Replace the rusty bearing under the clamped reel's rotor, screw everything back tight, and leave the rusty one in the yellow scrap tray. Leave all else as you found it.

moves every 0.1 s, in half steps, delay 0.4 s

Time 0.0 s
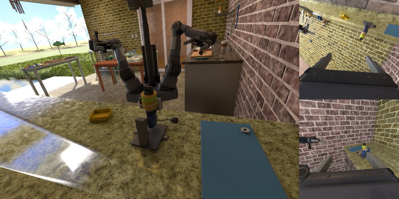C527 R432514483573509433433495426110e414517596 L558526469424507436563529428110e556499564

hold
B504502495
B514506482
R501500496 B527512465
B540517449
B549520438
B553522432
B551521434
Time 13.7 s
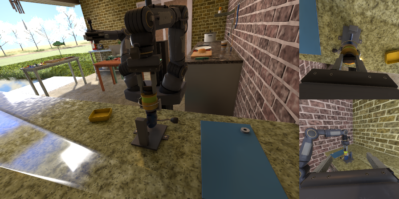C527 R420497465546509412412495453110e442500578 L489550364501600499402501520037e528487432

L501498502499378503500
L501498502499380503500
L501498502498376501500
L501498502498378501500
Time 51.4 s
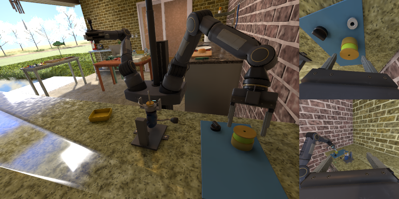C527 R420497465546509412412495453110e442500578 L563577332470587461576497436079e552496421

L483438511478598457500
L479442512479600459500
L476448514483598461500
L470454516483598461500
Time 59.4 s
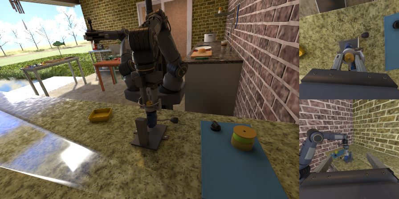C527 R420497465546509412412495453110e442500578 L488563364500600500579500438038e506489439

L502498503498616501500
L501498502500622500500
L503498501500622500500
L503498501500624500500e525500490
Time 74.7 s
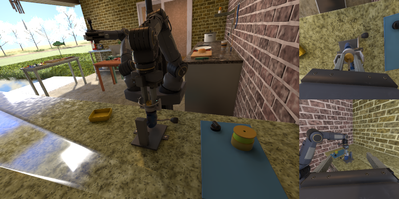C527 R420497465546509412412495453110e442500578 L489562364500600500579500438029e507489439

L503496501500562500500
L501496502500594500500
L503498501500612500500
L503500501500618500500
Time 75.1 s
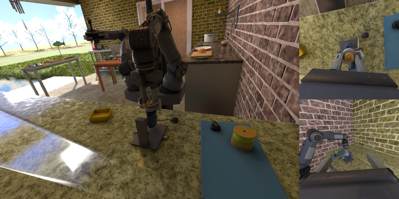C527 R420497465546509412412495453110e442500578 L489562364500600500578500437038e507489439

L503500501501620502500
L502500503501624502500
L502498503498622501500
L501498502498622501500
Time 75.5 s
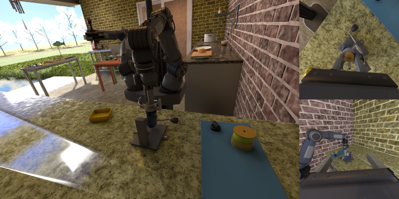C527 R420497465546509412412495453110e442500578 L489562364501600500518500402038e512488437

L501498502500620500500
L503500501500620500500
L503500501500620500500
L501498502500622500500
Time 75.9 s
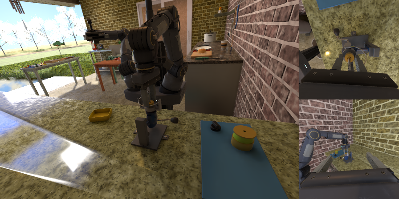C527 R420497465546509412412495453110e442500578 L489562364500600500434500425038e519487435

L501498502500622500500
L501500502500622500500
L501500502500620500500
L501498502500624500500
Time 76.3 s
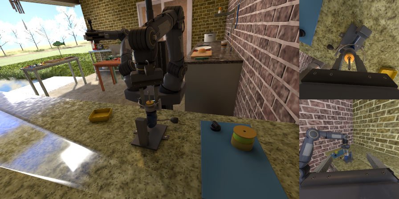C527 R420497465546509412412495453110e442500578 L489562364500600500400500504038e524487432

L504498502498622501500
L504500502498622501500
L501500502500622500500
L501500502500624500500
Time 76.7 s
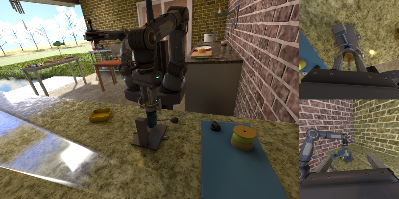C527 R420497465546509412412495453110e442500578 L488562364500600500441500581038e529489429

L501500502500622500500
L501498502500622500500
L501498502500622500500e510506493
L501500502498622501500
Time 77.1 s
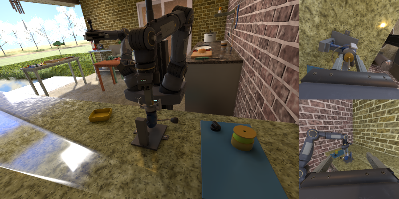C527 R420497465546509412412495453110e442500578 L489562364500600500526500597038e533490427

L501500502498622501500
L501498502500612500500
L501498502500598500462
L501498502500564500500
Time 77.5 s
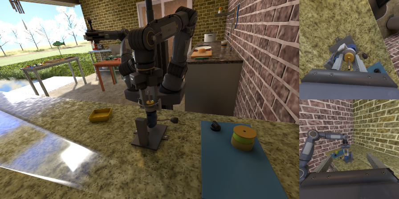C527 R420497465546509412412495453110e442500578 L489562364500600500592500539038e536492425

L502500503500528500500
hold
hold
L503498501
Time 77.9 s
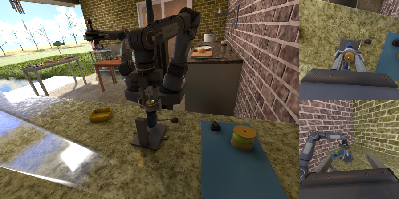C527 R420497465546509412412495453110e442500578 L489562364500600500594500465038e539493423

hold
hold
L501498502500498500500
L501498502500472500500
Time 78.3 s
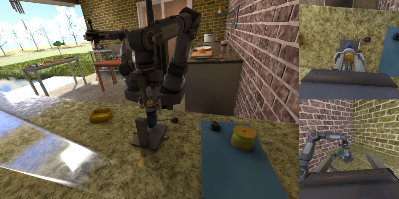C527 R420497465546509412412495453110e442500578 L489563364500600500591500459029e540494422

L501498502500438500500
L501498502500408500500
L501498502500390500500
L501496502500382500500
L501496502500376500500
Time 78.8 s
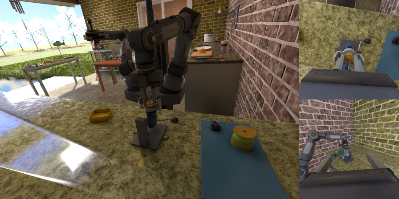C527 R420497465546509412412495453110e442500578 L489563364500600500596500472028e540493422

L503496501500378500500
L503496501500378500500
L503496501500378500500
L504496502500380500500
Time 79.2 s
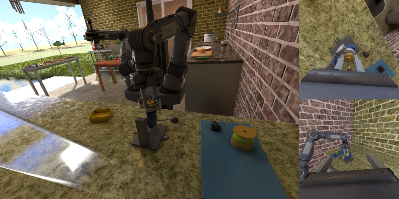C527 R420497465546509412412495453110e442500578 L489563364500600500587500550028e537492425

L504496502500378500500
L502496503500376500500
L502498503502378499500
L502498503502378499500
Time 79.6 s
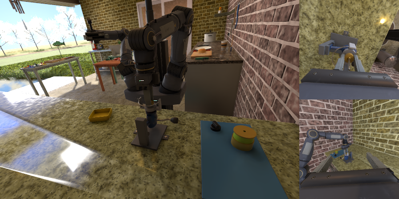C527 R420497465546509412412495453110e442500578 L488563364500600500515500599028e533490427

L502498503500380500500
L502498503500378500500
L501498502500378500500
L501498502500376500500
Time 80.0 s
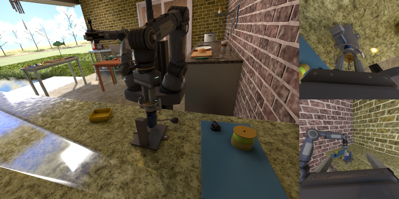C527 R420497465546509412412495453110e442500578 L489562364500600500432500573028e529488430

L501498502500376500500e470496516
L502498503500378500500
L501498502500378500500
L501498502500378500500
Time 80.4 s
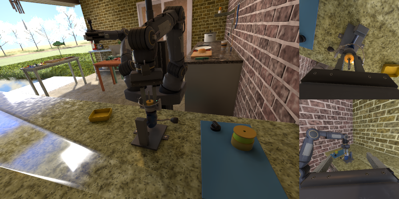C527 R420497465546509412412495453110e442500578 L489562364500600500400500493028e525488432

L501498502500380500500
L502498503498378501500
L502498503500380500500
L501498502500378500500
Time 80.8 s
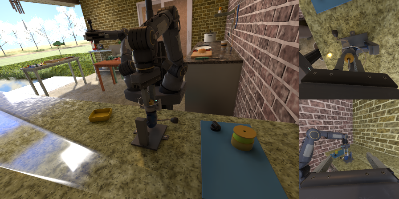C527 R420497465546509412412495453110e442500578 L489562364500600500444501417028e519487435

L501498502500388500500
L501498502500402500500
L501498502500436500500
L503498501500474500500
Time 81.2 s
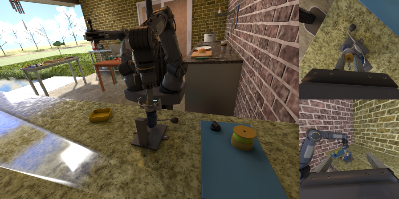C527 R420497465546509412412495453110e442500578 L489562364500600500530500405028e513487437

hold
hold
hold
L501484502
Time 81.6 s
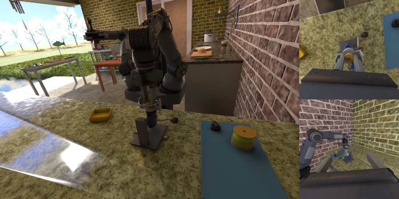C527 R420497465546509412412495453110e442500578 L489562364500600500578500438028e508488439

L501466502
L502456503
L502452503
L503450501
L503450501
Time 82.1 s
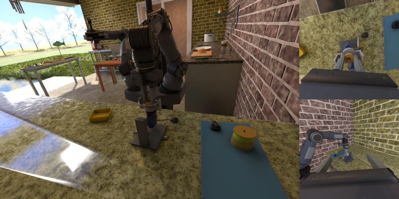C527 R420497465546509412412495453110e442500578 L489561364500600500578500438028e508488439

L507448500500504500500
L519448497500510500500
L548462485500518500500
L577478472500522500500
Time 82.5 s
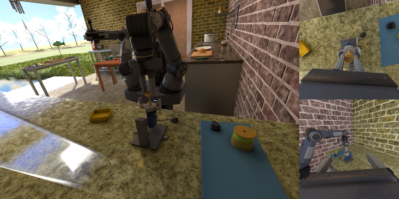C527 R420497465546509412412495453110e442500578 L489551364500600500578500438028e509487440

L597490466500524500500
L601498463500524500500
L603504464500526500500
L602510465500526500500
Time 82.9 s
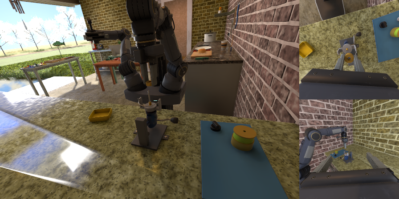C527 R420497465546509412412496453110e442500578 L493541363500600500574500432028e512487438

L602524465500528500500
L593540466497530499500
L582560471497532499500
L566576477500534500500
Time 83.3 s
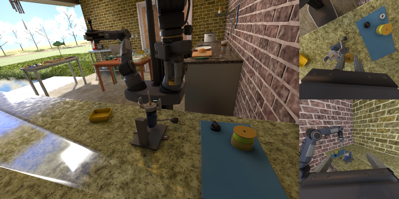C527 R420497465546509412412495453110e442500578 L513540355500600500560500420028e521488432

L548588485500532500500
L531598489500530500500e503518479
L518604495497528499500
L509604499497526499500
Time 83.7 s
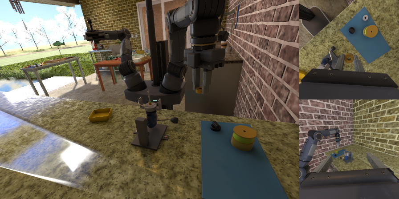C527 R420497465546509412412495453110e442500578 L533549348500600500541500409028e529491426

L502600503500522500500
L499592503500520500500
L499570503500516500500
L501544502500510500500
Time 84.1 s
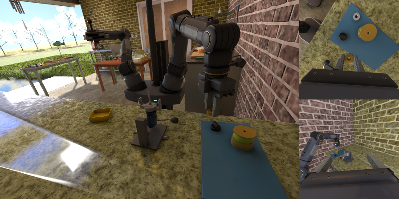C527 R420497465546509412412495453110e442500578 L541570345500600500520500402028e531495421

L501526502
L501520502
hold
L499502503
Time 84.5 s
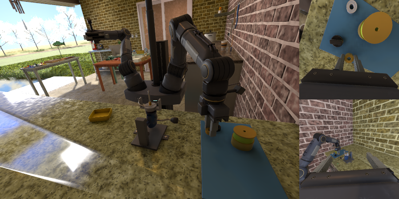C527 R420497465546509412412495453110e442500578 L541589345500600500505500400028e530500416

hold
hold
L501498502
hold
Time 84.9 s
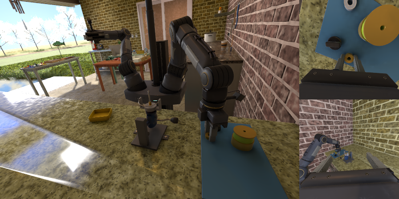C527 R420497465546509412412495453110e442500578 L541593345500600500503500400028e530501414

hold
hold
L501498502500500500510
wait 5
L499492503
L499476503
L499452503497508502540
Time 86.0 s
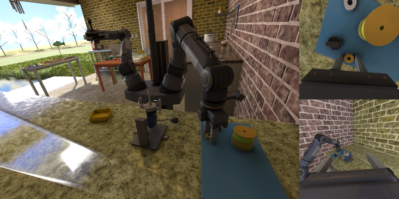C527 R420497465546509412412495453110e442500578 L541593344500600500503500400038e530501414

L500424500492528503540
L500402500488546503540
L497392499485554503540
L489390502484558501540
L480390506480566499540
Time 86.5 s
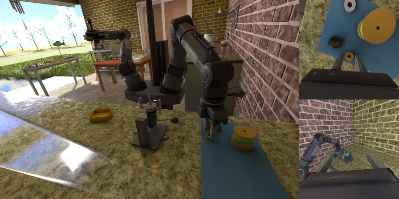C527 R420497465546509412412495453110e442500578 L541589345500600500501500400038e531499416

L465394512478572496527
L444404521477574494500
L427422528476574492500
L413442532474572491500
